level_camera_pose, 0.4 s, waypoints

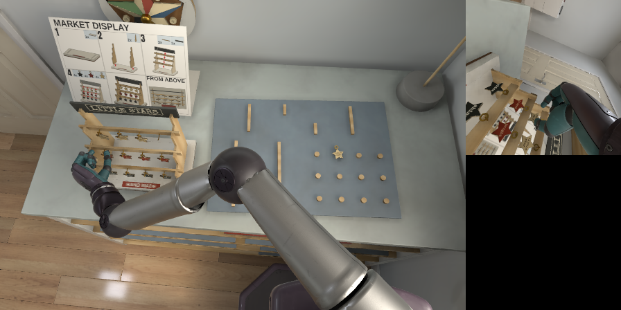R -397 814 346, 3 31 95, -100 -4 5, 14, tips 15 26 125, 15 67 125, 6 44 71, -10 41 64, -22 39 60. Base. Camera 988, -3 92 38, 100 4 0
R401704336503531595400496505014t500500500i500500500m500500500r500500500l500500500 B500500500

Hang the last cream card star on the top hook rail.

R399703344502531595400495504014m500500503r500499502
